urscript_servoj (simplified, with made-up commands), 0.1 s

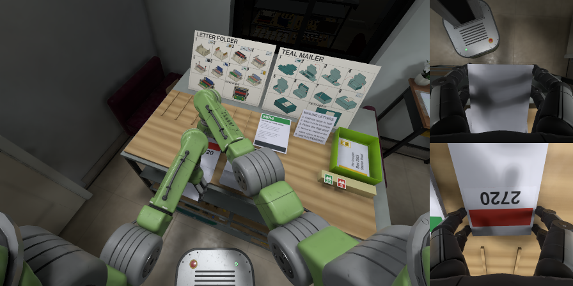R joints -24 24 56 10 36 -110 -12, 579 25 31, 0 0 -100, 31 95 0, 116, tips 19 -67 147, 18 65 146, -18 65 146, -18 -67 146. L joints -21 -34 88 44 59 -152 -27, 365 105 19, -24 17 -96, 37 93 7, 96, tips 18 57 147, 18 -55 147, -18 -52 147, -18 52 148. Torso joints 729. Base. Head 0 55. Camera 105 1 715, 57 0 -82, 0 -100 0
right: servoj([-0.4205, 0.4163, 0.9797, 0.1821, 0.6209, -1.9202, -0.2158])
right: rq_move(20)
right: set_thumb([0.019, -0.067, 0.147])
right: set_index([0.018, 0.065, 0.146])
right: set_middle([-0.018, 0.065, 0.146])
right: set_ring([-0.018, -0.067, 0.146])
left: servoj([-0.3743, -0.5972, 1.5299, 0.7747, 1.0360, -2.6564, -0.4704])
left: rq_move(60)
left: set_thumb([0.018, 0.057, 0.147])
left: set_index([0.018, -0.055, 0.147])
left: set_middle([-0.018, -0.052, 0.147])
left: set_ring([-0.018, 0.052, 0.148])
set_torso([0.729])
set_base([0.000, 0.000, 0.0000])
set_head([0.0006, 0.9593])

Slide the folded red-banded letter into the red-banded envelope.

right: servoj([-0.4204, 0.4122, 0.9801, 0.1832, 0.6199, -1.9181, -0.2168])
right: rq_move(52)
right: set_thumb([0.019, -0.057, 0.149])
right: set_index([0.018, 0.048, 0.149])
right: set_middle([-0.018, 0.047, 0.149])
right: set_ring([-0.018, -0.048, 0.149])
left: servoj([-0.3793, -0.5746, 1.4968, 0.7919, 1.0113, -2.6130, -0.4624])
left: rq_move(90)
left: set_thumb([0.018, 0.052, 0.148])
left: set_index([0.018, -0.046, 0.148])
left: set_middle([-0.018, -0.047, 0.148])
left: set_ring([-0.018, 0.047, 0.148])
set_base([0.000, 0.000, -0.0002])
